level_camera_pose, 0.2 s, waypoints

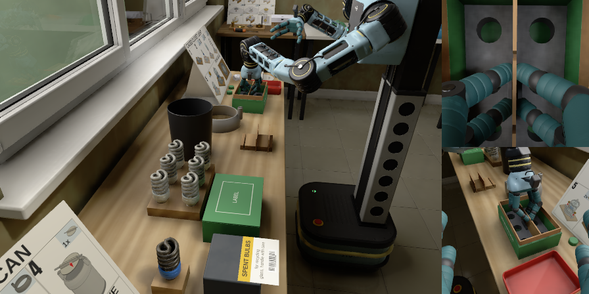R 296 354 1611, -53 30 -79, -83 0 56, 112, tips 19 -66 131, 19 66 131, -19 66 131, -19 -66 131. L 132 544 1424, 7 94 33, 98 1 -22, 0, tips 19 6 130, 19 -7 130, -19 -7 130, -19 6 131. Base. Camera 1373, 0 51 86, 100 0 0
R574588653447530421417500556112t500500500i500500500m500500500r500500500 L533636606507594533598501478000t500500500i500500500m500500500r500500500 B500500500

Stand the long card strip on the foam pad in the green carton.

R574588653446531421417500556112 L533637606507594534598501478000t500486493i500523486m500523486r500478487
